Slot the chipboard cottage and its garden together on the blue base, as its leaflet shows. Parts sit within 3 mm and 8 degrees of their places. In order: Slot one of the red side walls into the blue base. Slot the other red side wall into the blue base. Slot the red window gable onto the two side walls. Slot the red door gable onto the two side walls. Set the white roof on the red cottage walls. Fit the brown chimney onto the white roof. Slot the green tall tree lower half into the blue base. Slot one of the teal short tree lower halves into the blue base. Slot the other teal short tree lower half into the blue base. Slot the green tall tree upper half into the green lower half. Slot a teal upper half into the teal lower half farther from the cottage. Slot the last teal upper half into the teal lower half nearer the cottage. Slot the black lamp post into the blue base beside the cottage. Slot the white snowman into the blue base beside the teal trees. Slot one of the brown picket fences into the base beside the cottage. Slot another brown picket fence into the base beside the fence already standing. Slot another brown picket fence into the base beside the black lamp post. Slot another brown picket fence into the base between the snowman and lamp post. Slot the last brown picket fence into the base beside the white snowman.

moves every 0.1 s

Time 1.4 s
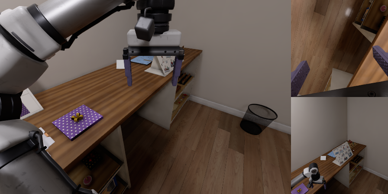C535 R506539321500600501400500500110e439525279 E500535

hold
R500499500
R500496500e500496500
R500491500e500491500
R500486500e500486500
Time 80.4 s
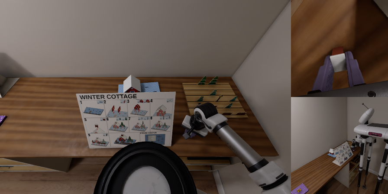C553 R559659306500600500417500555021e587586222 E500553

R500475500e501490498
R500459503500501500500e503483499
R501449507500502500500e504477505
R501445515500503500500e506473514
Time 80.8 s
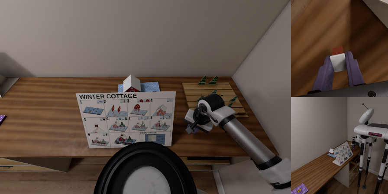C553 R559643308500600500417500556021e588579223 E500553

R500447522500505500500e507474524
R497453532500508500500
R495459540500511500500
R490469547500513500500
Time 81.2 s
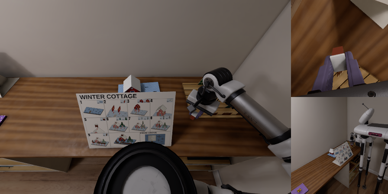C553 R559624320500600500424500565021e590569236 E500553

R485477551500514500500
R479486551500514500500
R473492550500514500500
R467498548501515500500
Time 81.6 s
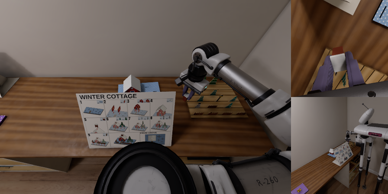C553 R550616341500600499438501579021e589563260 E500553

R463501545501514500500
R459502541501514500500
R456502539500513500500
R454502536500512500500
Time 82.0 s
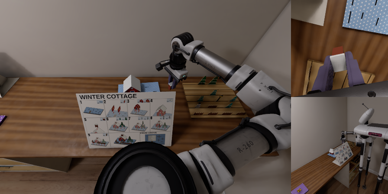C553 R534617359500600499456500590021e582562283 E500553

R452502533501512500500
R450502530501512500500
R449502528501511500500
R448503526500510500500e467504541
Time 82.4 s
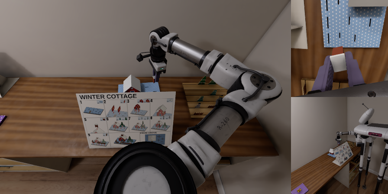C553 R514618372500600500471500596021e570561303 E500553

R447505524500510500500
R447507522500509500500
R448509520501509500500
R453511517501508500500
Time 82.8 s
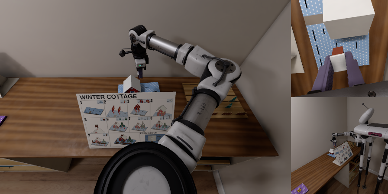C553 R492621382500600499485501599021e555563318 E500553

R461513513501506500500
R475515509500504500500
R485514505
R494509502500501501500
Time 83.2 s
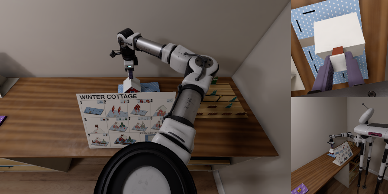C553 R480626386501600499491501600021e545565325 E500553

R498504500
hold
hold
R502502500
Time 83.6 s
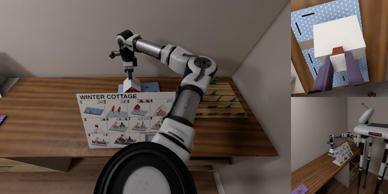C553 R479627386500600500492500600021e545566325 E500553

R502504500
R502505500
R501504500
R500504500
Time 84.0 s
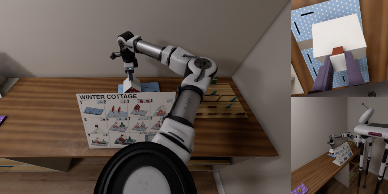C553 R480629386500600500492500600021e546567325 E500553

R500506500
R500508500501500499500
R500508500
hold
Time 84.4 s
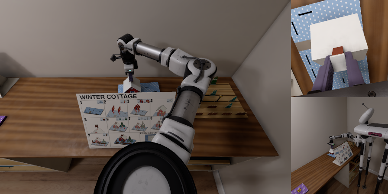C553 R480632386501600500492500600021e545568325 E500553

hold
R500500500
hold
R500500500500500500519
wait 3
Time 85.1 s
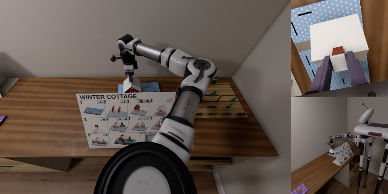C553 R480632386501600501492500600033e545568325 E500553

hold
hold
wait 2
R500489500
R500478500
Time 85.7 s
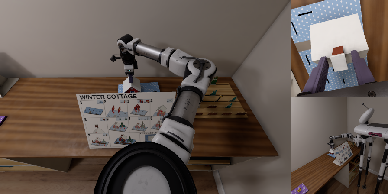C553 R480632386501600500492500600040e545568325 E500553

R500473500
R500475500
R500485500
R500494500
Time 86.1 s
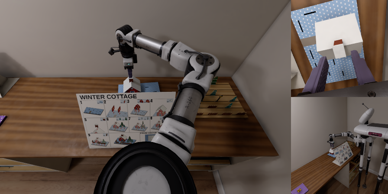C553 R480621386501600501492499600040e545563324 E500553

hold
hold
R500500500 B500498500
B501492500
B501484499
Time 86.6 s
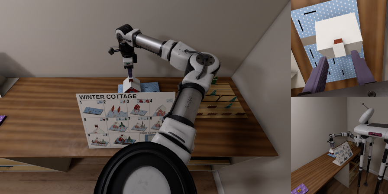C553 R480621386501600501492500600040e546563324 E500553

B501476499
B501470499
B502465499
B503461498
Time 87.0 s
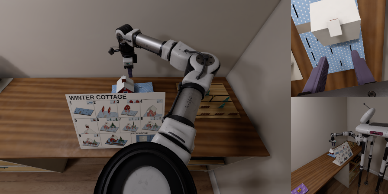C553 R480621386501600501492500600040e546563324 E500553

B503459498
B502460498
B502463499
B502468499
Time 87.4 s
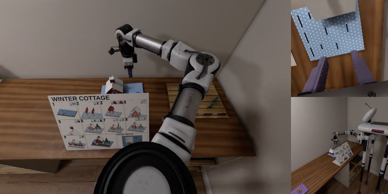C553 R480621386501600501492500600040e545563324 E500553

B501473499
B501480499
B501488499
hold
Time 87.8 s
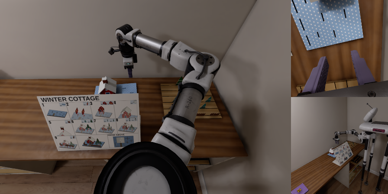C553 R480621386500600501492499600040e545563325 E500553

hold
hold
hold
hold
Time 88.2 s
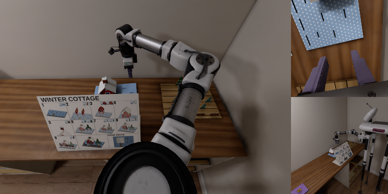C553 R480621386501600501492500600040e545563324 E500553

hold
hold
R506495501
R514491502
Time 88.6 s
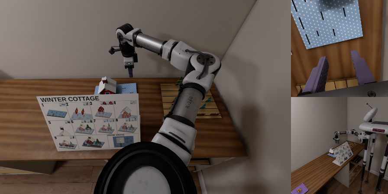C553 R482620386501600501492499600040e546562324 E500553

R530492504500501500500
R543498505500501500478
R551502506
R553503507500501500500
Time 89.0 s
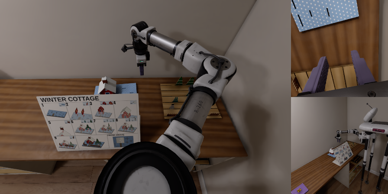C553 R499619388501600501493499600038e554562319 E500553

R553504507500502500500
R554505507
R554506507500501500500
R554506507500501500500
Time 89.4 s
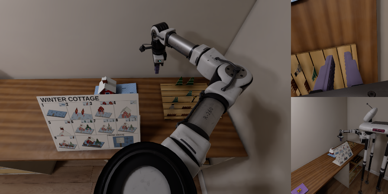C553 R522621391500600501495499600018e562563312 E500553

R553506507500502500500
R553506507
R553507507500501500500
R553508506499501500500
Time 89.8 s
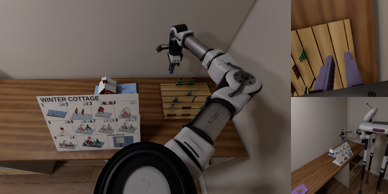C553 R544624393500600500497500600018e567565307 E500553

R553508506
R553508507500502500500
R552508507
R550509507
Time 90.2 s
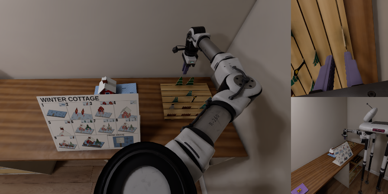C553 R566627396500600500499500600018e569568306 E500553

R544509506500501500500
R536510505
R526509503
R517508502
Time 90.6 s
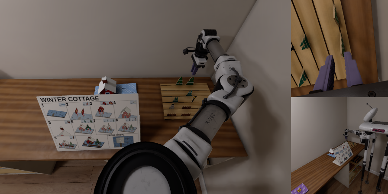C553 R580631397499600500500500600018e567570308 E500553

R509505502
R503503501
hold
hold
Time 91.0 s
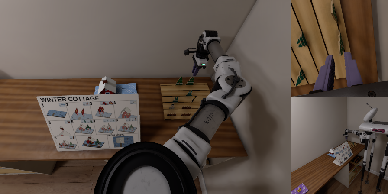C553 R581632398500600500500500600018e566571309 E500553

R502508502
R504516504
R503519504
R501516502
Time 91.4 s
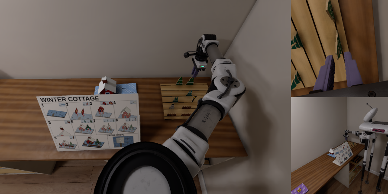C553 R582638399500600500500500600018e564574311 E500553

R500521500
R500525500
R500521500
R500511500
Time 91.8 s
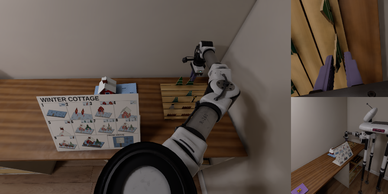C553 R582646399500600500500500600018e563578311 E500553

hold
hold
R500500500500500500482
hold
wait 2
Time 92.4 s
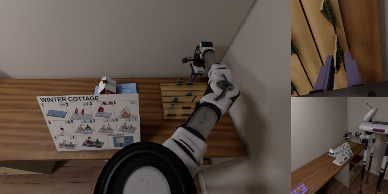C553 R582647399500600500500500600011e563579311 E500553

hold
hold
hold
hold
R500488500
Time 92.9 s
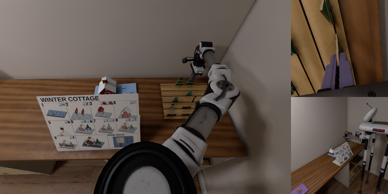C553 R582646399500600500500500600002e564579311 E500553

R499474499
R494459495
R487453490
R475455484500499500500
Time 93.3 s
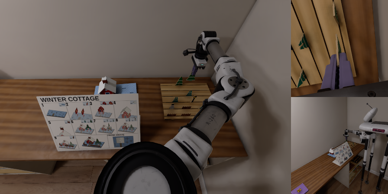C553 R578630396500600500500500600002e567571308 E500553

R463464479
R454476478500498500500
R448486480
R444496483499498501500e504500495
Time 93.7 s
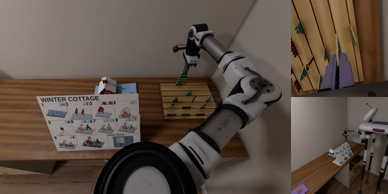C553 R559621388501600501498499600002e574564299 E500553

R442502486e500502500
R441507491e495503507
R441509494500499500500
R441509496500498500500
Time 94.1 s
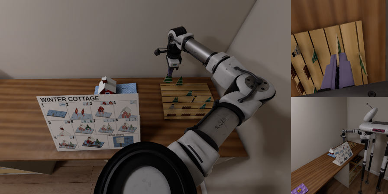C553 R535623384501600500496500600002e572564301 E500553

R442509498
R442509501500498501500
R442510503
R442510505500499500500
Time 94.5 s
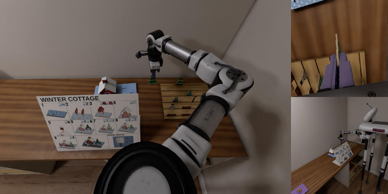C553 R511627385500600500493500600002e564566310 E500553

R443510506500499500500
R443510507
R444510509500499500500
R444511510
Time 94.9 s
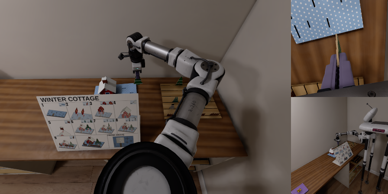C553 R487631389500600499492501600002e550567322 E500553

R446513510501499500500
R452514510501499500500
R460513509
R471513506500499501500
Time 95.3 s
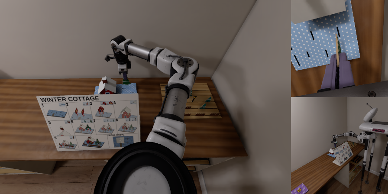C553 R468637393500600500491500600002e534571330 E500553

R482512504
R492508502
hold
hold
hold
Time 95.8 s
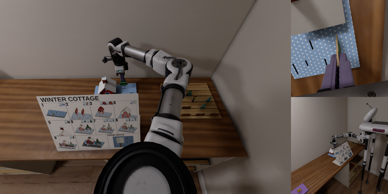C553 R465640393500600500491500600002e530573332 E500553

R500504498
R498508497
R498510497
R499508499
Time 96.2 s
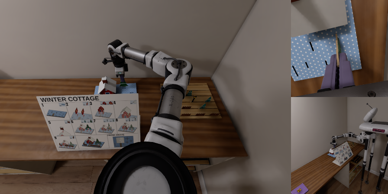C553 R465642392500600500490500600002e530574332 E500553

R500508500
R500508500
R500508500
R500507500501500499500
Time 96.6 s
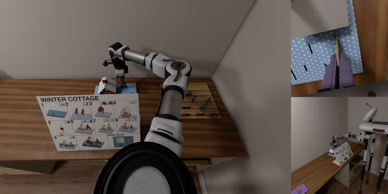C553 R465645392500600500491500600002e530575332 E500553

R501505500
hold
R501500500
hold
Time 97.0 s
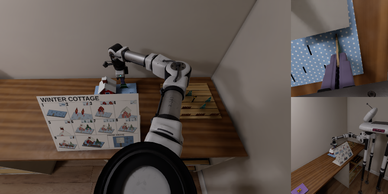C553 R464647392500600501490499600002e530576332 E500553

R501500500500500499515
hold
hold
hold
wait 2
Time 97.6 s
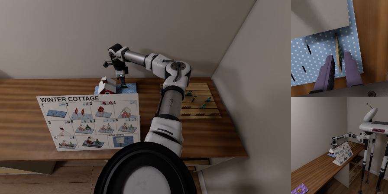C553 R465647392500600501491499600017e530576332 E500553

R499499500500500500500
hold
hold
hold
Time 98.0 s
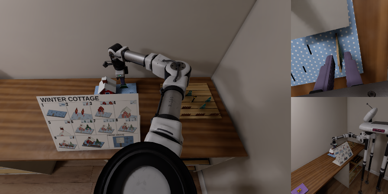C553 R465646392500600501491499600017e530576332 E500553

hold
hold
R500489500
R501477500
